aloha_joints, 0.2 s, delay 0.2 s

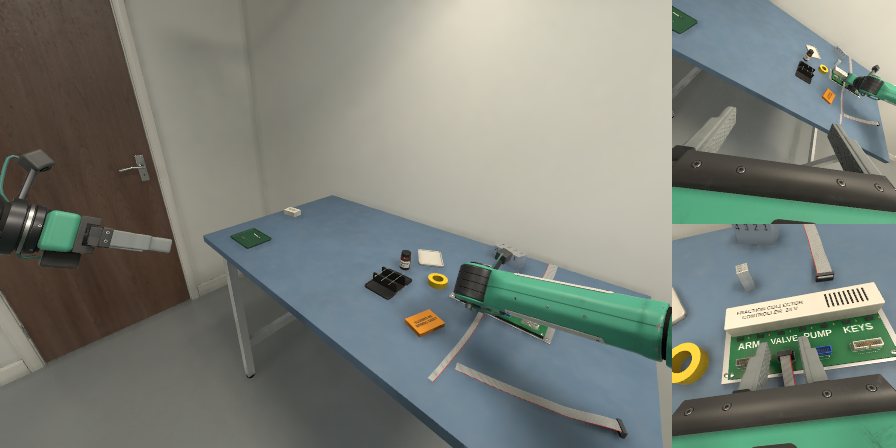R joints 95 17 -109 77 -136 73 97, 819 -123 40, 72 -31 -62, -39 -92 0, 34. L joints -7 63 65 130 -80 90 24, 390 464 295, 79 -35 -51, -23 -93 30, 110. Torso joints 544. Base. Camera 140 36 509, 85 34 -41, 37 -93 0
[-0.129, 1.107, 1.140, 2.274, -1.390, 1.571, 0.417, 1.00, 1.655, 0.298, -1.904, 1.337, -2.366, 1.272, 1.697, 0.31, 0.544, 0.000, 0.000, 0.000]

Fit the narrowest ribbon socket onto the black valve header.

[-0.130, 1.107, 1.140, 2.274, -1.390, 1.571, 0.416, 1.00, 1.680, 0.307, -1.890, 1.362, -2.348, 1.297, 1.684, 0.31, 0.544, 0.000, 0.000, 0.000]
